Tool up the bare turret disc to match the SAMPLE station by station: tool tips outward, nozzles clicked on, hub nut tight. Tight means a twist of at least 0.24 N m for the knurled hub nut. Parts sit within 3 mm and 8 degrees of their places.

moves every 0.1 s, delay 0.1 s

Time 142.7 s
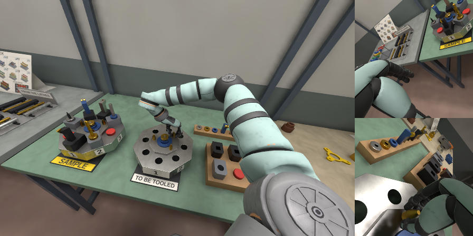C538 R508608349504600499599495488015t511525605i520552606m505554605e548540335 L407546219500600500558500419081t513510603i518411604m503410605e404543140 E464531

Rt502499500m500501500
Ri500501500
R501496500i500499500
R501488499501500502500m501500500
R502482499501500503500e508495499
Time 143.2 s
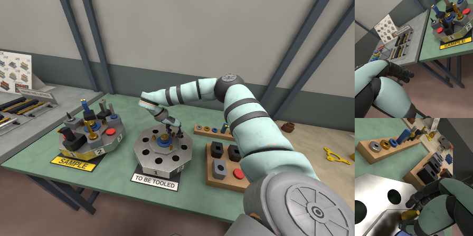C538 R508607350504600499599496488019t513524605i520556605m505555605e549539334 L407546219500600500558500419081t513510603i518411604m503410605e404543140 E464531

R503482499500500503500e508495499
R503486499e506492498
R501492499500500501500
hold
hold
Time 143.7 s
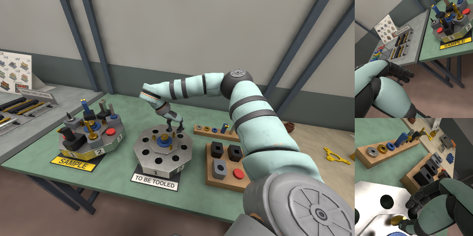C538 R508600349500600500599500488019t513524605i520555605m506555605e552536334 L407546219500600500558500419081t513510603i518411604m503410605e404543140 E464531

Rt500505500i500496500m500495500
Rt500506500
Rt500506500i500496500m500495500
Rt500506500i500495500m500495500
Rt500506500i500495500m500495500
